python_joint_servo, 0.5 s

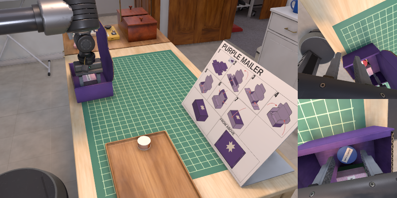R joints 91 11 -113 94 -68 0 93, 502 -94 39, -1 0 -100, -98 17 1, 58. L joints 100 34 -102 101 -70 12 19, 535 194 162, 0 -22 -97, 65 -74 17, 29. Torso joints 773. Base. Camera 259 -1010 624, 41 70 -58, 86 -50 0
right.servo_j([1.592, 0.187, -1.968, 1.640, -1.180, 0.001, 1.622])
right.gripper.move(0.058)
left.servo_j([1.745, 0.597, -1.785, 1.760, -1.222, 0.210, 0.329])
left.gripper.move(0.029)
torso.move(0.773)
base.move(0.000, 0.000, 0.000)

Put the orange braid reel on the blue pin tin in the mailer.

right.servo_j([1.743, 0.292, -1.976, 1.805, -1.189, 0.086, 1.669])
left.servo_j([1.747, 0.594, -1.784, 1.759, -1.224, 0.212, 0.331])
torso.move(0.772)
